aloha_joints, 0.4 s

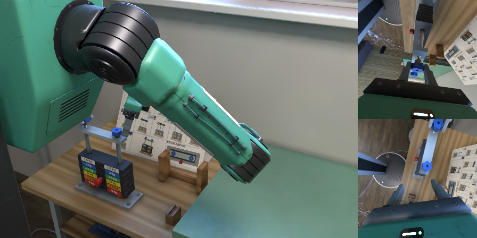R joints 32 28 -60 126 50 -92 142, 374 -19 340, -1 35 -94, 92 38 13, 75. L joints -4 30 -10 120 66 -90 118, 398 182 295, -2 -64 -77, 100 -2 0, 35. Torso joints 913. Base. Camera -443 -647 920, 77 42 -48, 48 -88 -1
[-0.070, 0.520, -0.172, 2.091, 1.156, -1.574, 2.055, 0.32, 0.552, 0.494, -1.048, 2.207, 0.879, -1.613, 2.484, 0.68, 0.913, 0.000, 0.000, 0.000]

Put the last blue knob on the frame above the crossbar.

[-0.074, 0.516, -0.179, 2.071, 1.149, -1.561, 2.037, 0.51, 0.552, 0.495, -1.048, 2.206, 0.879, -1.612, 2.483, 0.68, 0.913, 0.000, 0.000, 0.000]
